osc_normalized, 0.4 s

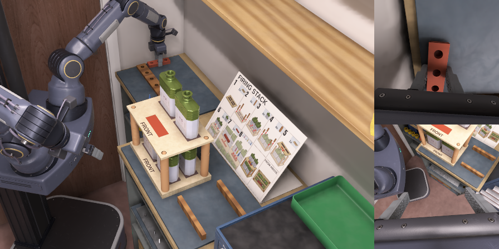R 350 -338 440, 10 53 -84, 98 -18 0, 110. L 293 685 26, 0 1 -100, 54 -84 -1, 34. Base. Camera 789 -1114 1300, -14 73 -67, 98 20 1

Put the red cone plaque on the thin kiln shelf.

[0.000, 0.000, 0.000, 0.000, 0.000, 0.000, -1.00, 0.000, 0.000, 0.000, -0.002, 0.000, -0.001, 0.45, 0.000, 0.000, 0.000]
